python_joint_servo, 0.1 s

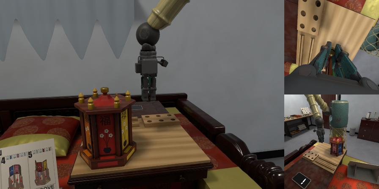R joints 134 19 20 105 -44 -42 -30, 734 -202 414, 0 -1 -100, -92 39 0, 13. Torso joints 667. Base. Camera 166 191 599, 82 -52 -25, -54 -84 -1
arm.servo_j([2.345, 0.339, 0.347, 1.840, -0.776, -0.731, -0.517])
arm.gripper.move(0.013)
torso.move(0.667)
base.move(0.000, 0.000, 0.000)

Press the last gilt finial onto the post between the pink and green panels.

arm.servo_j([2.359, 0.301, 0.409, 1.810, -0.737, -0.787, -0.492])
arm.gripper.move(0.008)
torso.move(0.666)
